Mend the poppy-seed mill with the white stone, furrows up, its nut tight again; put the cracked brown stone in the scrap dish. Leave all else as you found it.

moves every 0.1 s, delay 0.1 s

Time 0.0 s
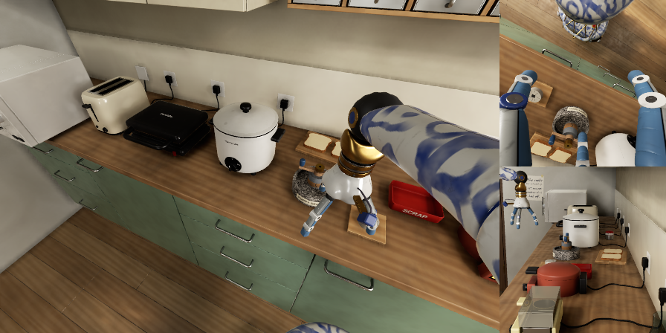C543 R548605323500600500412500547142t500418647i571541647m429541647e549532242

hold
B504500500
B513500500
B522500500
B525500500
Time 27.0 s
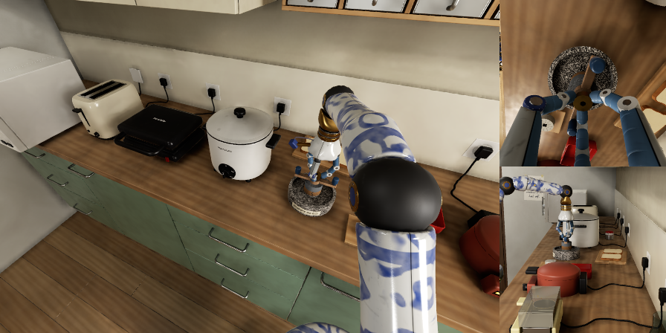C543 R554625374500600500550500586023t500480645i517511645m484509645e546553293

R499499499500446500500i484486490m519492490
R499499499499447500500
R499499499499447500500
R499499499500446500500
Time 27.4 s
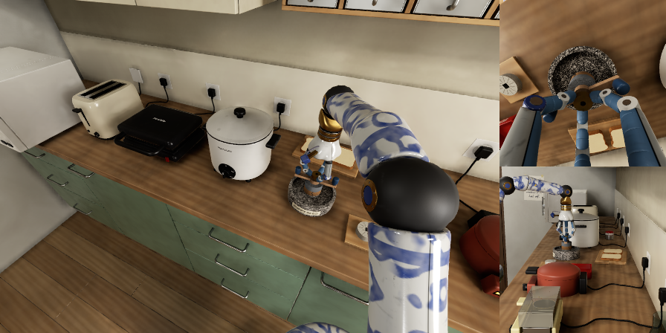C543 R554625374500600500471500596023t500480645i517511645m484509645e550553293

R499499499500446500500
R499499499500447500500
R500499499500447500500
R500499499500446499500
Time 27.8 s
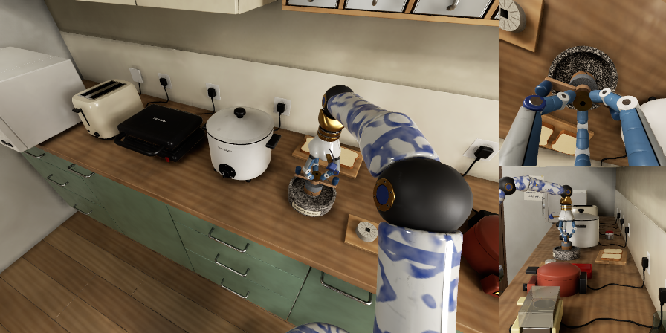C543 R554625375500600500411500545023t500480645i517510645m484509645e554553293

R500499499499447499500
R500499499499447500500
R500499499500447500500
R500499499500446500500
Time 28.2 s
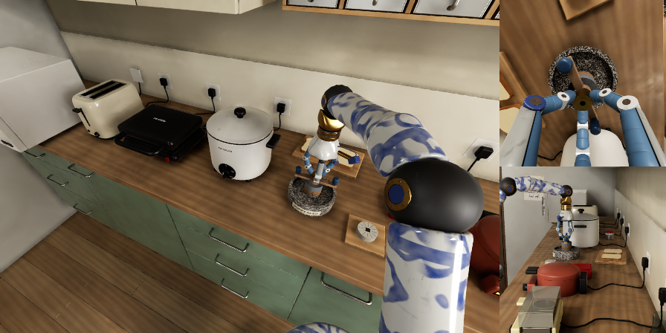C543 R554625375500600500406500465023t500480645i517510645m484509645e558554293

R501499499500446500500
R501500499500447500500
R501500499500448500500
R501499500500457500500
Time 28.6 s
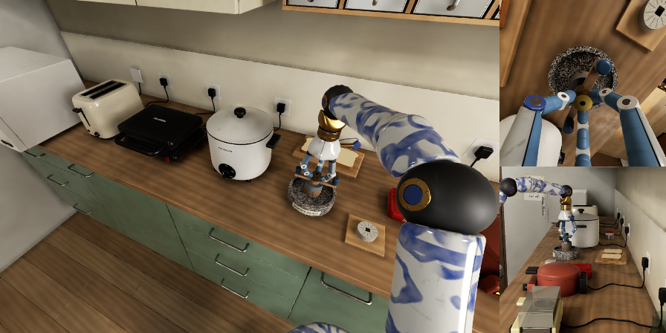C543 R554625375500600500461500408023t500480645i518509645m484509645e562554293

R500501499499469499500e513506502
R500501500499479499500e525513504
R501500500500489500500t500512495i485490492m515492492
R501500500t500514494i482489490m516491491
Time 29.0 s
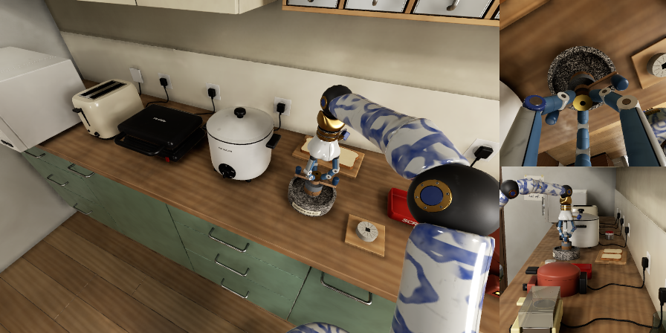C543 R554625374501600500511500401023t500479645i518509645m485509645e569557294

Rm517490490
Rt500511495i486491492m513493492
Rt500506497i493495496m507496496
R500500500500501500500t500501499i498499499m502499499
Rt500499500i501500500m500500501
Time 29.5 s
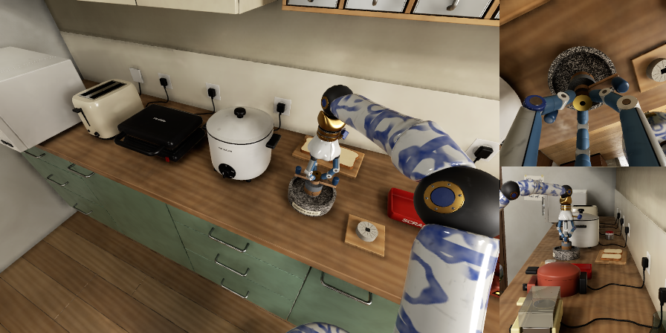C543 R554625374500600500514500401024t500479645i518509646m484509645e571558294

R499499500500501500500t500499500i501500500m499500500
R499498500500503500500t500498500i501501500m499501500
R500498499500510500500t500498500i502501500m498501500
R500499499500521500500t500494500i505503500m494504500
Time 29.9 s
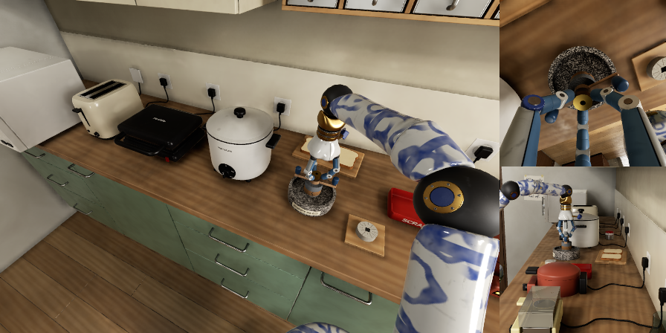C543 R554624374500600500512500401028t500477646i520511646m482510645e570558294

R500499500500537500500t500495501i505504501m493504501
R500499500501549500500t500496501
R500500500501553500500m496502501
R500500500500554500500t500499500i501501500
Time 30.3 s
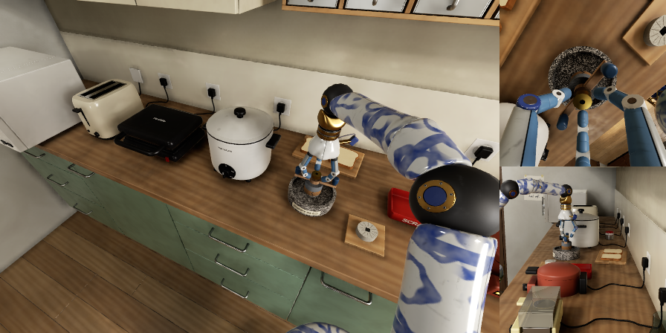C543 R554624374500600500461500408040t500471646i525514647m476514646e568556293

R500499500500554501500
R500499500501554500500
R500500499500555500500
R500500500500555500500
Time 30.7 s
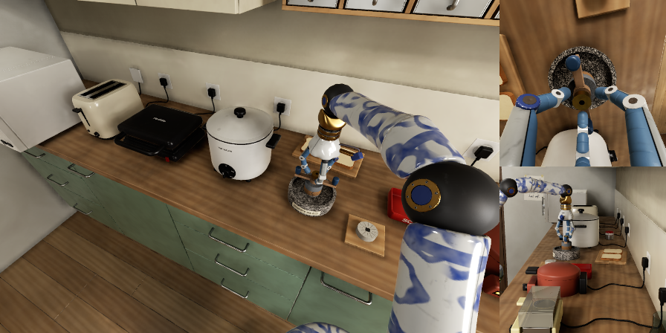C543 R554624374500600500406500467043t500471646i526515647m474515646e563555293

R500499500500554500500
R500499500500554500500
R500500500500554500500
R500500500501554500500
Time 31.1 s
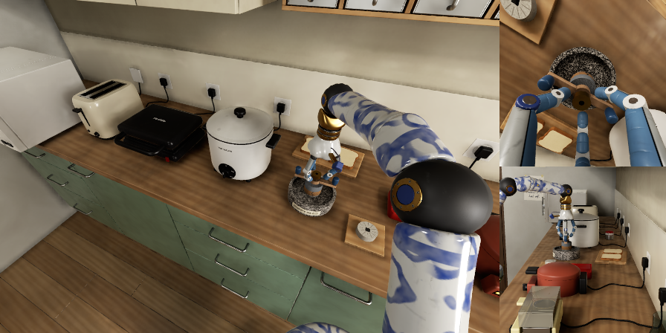C543 R554624374500600500412500548043t500470646i526515647m474515647e559554293

R500499499501554500500
R501499499500554500500
R501500500500554501500
R500500501500554501500
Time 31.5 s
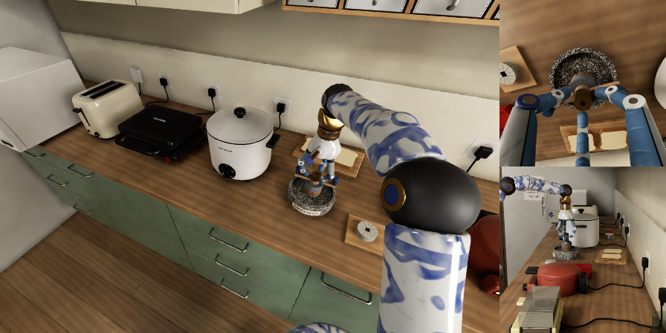C543 R554624374500600500476500597043t500470646i526515647m474515647e555553293

R500500500500555500500
R500500500500554500500
R500499500501554500500
R500499500500554500500
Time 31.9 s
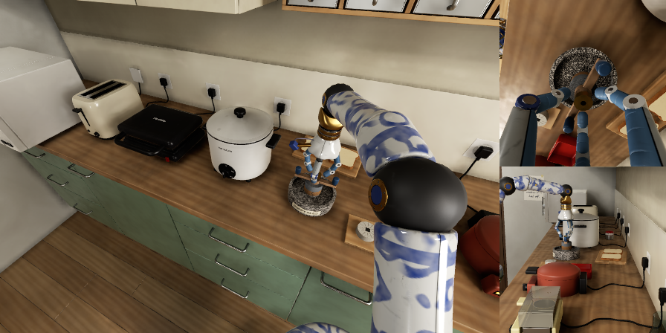C543 R554624374500600500555500583043t500470646i526515647m474515647e552553293

R500500499500554500500
R500500500500554500500
R500500500500554500500
R501500500500554500500
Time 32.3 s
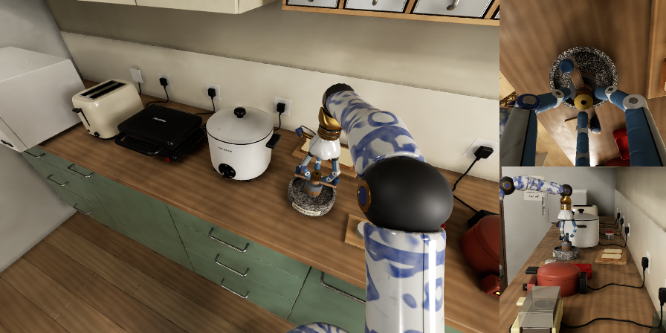C543 R554624374500600500599500516043t500470646i526515647m474515647e548553293

R501500500500554500500
R500499499500555500500
R499499500500555500500
R500500500500554500500
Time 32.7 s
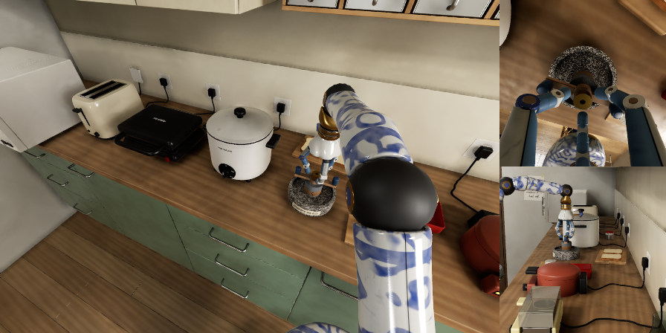C543 R554624374500600500578500438043t500470646i526515647m474515647e544553293

R501501500500554500500
R500501499500550500500
R500501499500538500500
R501502500500528500500e479508505
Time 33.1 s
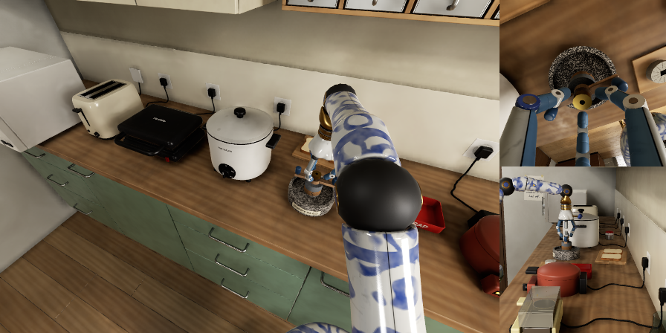C543 R554624374500600500509500400043t500470646i526515647m474515647e540554294

R501501500500518500500e472512506
R498499501
hold
R501499500
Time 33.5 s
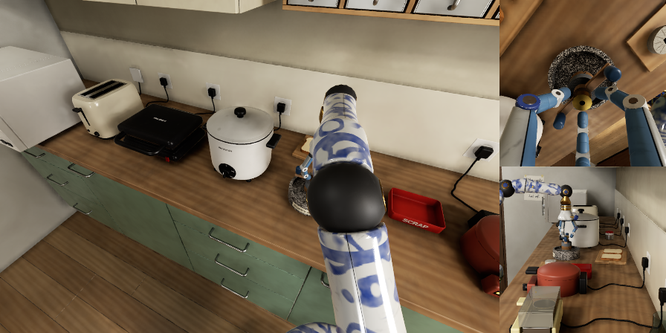C543 R554625374500600500481500402043t500470646i526515647m474515647e533557295

Ri499500500
Rt500506500i496497500m505497500
Rt500510500m509495500
R500500500500499500500t500505500i496497500m504498500
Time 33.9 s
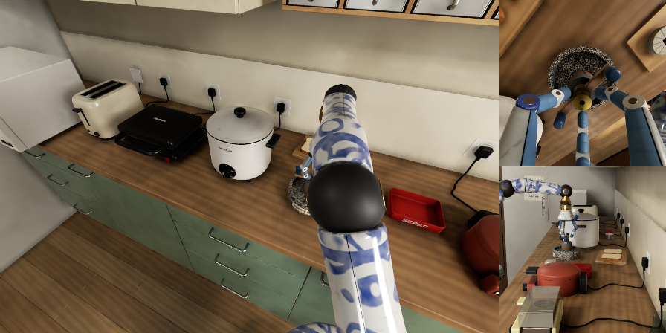C543 R554625374500600500481500402041t500472646i525514647m475514647e533557295

Rt500505500i495498500m505497500
Ri495498500
R501500500500499500500t500503499i496498498m505497498
Rt500508496i491495495m510494495
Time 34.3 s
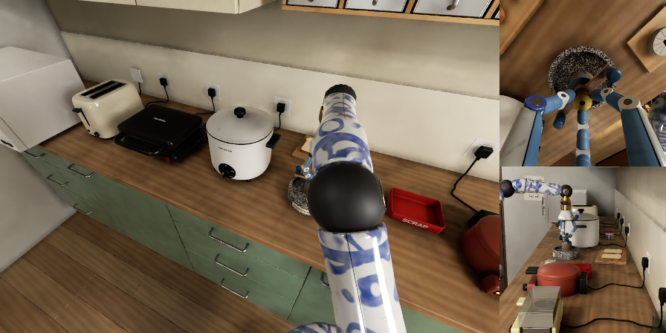C543 R554625374500600500482500402027t500479647i519511647m481511647e533557295

R500499499500499500500t500513494i486491492m516491491
R500499499500491500500t500513494i486491492m517490491
R500499500500478500500t500511495i489493494m513492493
R500499500500465500500
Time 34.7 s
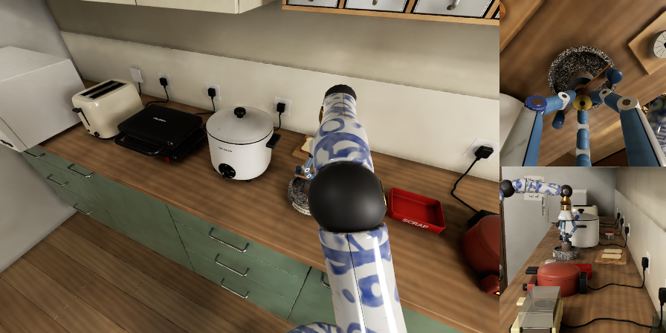C543 R554625374500600500488500401023t500480646i517510645m483510646e533557295

R500499500500454500500
R500499499500448500500i489492494m514492492
R500499499501447500500t500513494i487491493m516490491
R500499500501447500500t500515493i485490491m518489489
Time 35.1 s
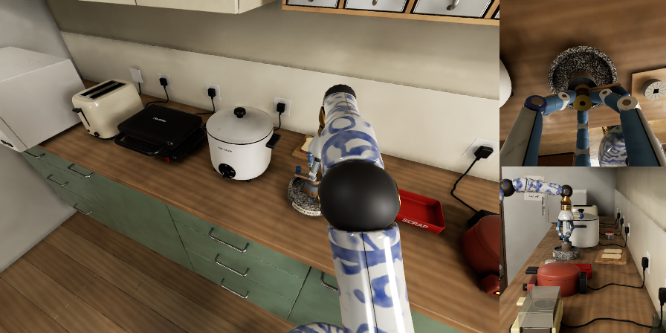C543 R554625374500600500551500414023t500480646i517510645m483510646e537556295

R500499500500446499500t500516492i484489490m519489489
R500499500500446499500
R500499500500446500500m518488489
R500499500500447500500
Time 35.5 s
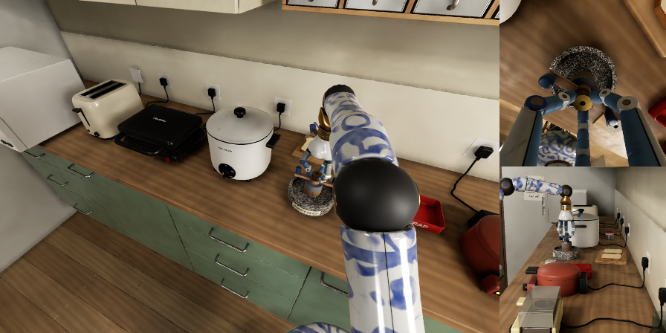C543 R554625374500600500598500479022t500481645i517510645m484510646e541554294

R500499500500447500500
R500499499500447500500
R500499499500447500500
R500499499500446500500e505499500
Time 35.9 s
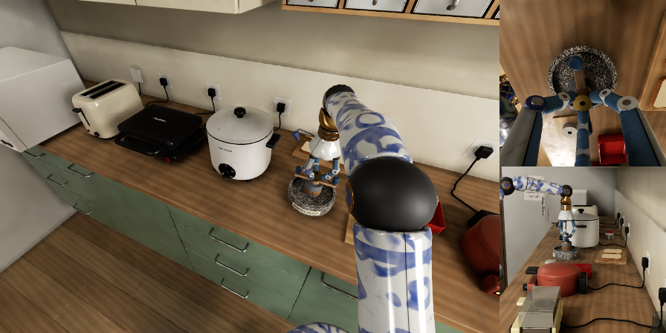C543 R554625374500600500583500556022t500481645i516510645m484510646e545553293

R500499499500446500500
R500499499500447500500
R500499499499447500500
R500499499499447499500
